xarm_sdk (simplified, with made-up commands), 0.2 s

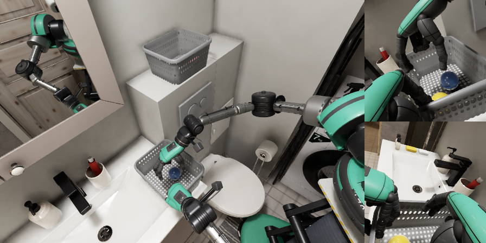R 602 -220 979, 1 27 -96, 97 24 8, 72, tips 15 3 124, 24 90 125, 6 90 126, -10 40 66, -21 39 59. L 565 -149 943, -3 -33 -94, -72 66 -21, 0, tips 15 -37 124, 24 -51 126, 6 -53 125, -10 -43 56, -22 -42 51. Camera 540 167 1678, 0 -69 -72, -100 5 -5
right.set_servo_cartesian([601.8, -219.9, 979.3, 175.5, -15.1, 105.2])
right.set_gripper_position(637)
right.move_thumb(14.7, 3.4, 124.1)
right.move_index(24.2, 90.2, 125.4)
right.move_middle(5.9, 90.4, 125.6)
right.move_ring(-9.8, 39.9, 65.7)
right.move_little(-21.0, 39.2, 59.5)
left.set_servo_cartesian([565.5, -149.4, 942.9, -167.7, -14.9, -135.6])
left.set_gripper_position(1)
left.move_thumb(15.1, -36.7, 124.3)
left.move_index(24.1, -50.8, 125.9)
left.move_middle(6.3, -52.9, 125.0)
left.move_ring(-10.2, -42.6, 56.1)
left.move_little(-21.9, -41.6, 50.8)

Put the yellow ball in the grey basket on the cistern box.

right.set_servo_cartesian([600.3, -218.8, 972.2, 175.5, -15.0, 105.1])
right.move_thumb(14.7, 3.7, 124.1)
right.move_index(24.2, 90.4, 125.3)
right.move_middle(5.9, 90.6, 125.6)
right.move_ring(-9.8, 40.0, 65.8)
right.move_little(-21.5, 38.7, 59.1)
left.set_servo_cartesian([565.4, -149.4, 942.8, -167.7, -14.9, -135.7])
left.set_gripper_position(0)
left.move_thumb(17.4, -54.0, 118.2)
left.move_index(20.6, -38.7, 120.9)
left.move_middle(6.0, -50.5, 123.9)
left.move_ring(-10.6, -42.1, 55.8)
left.move_little(-21.5, -41.6, 50.7)
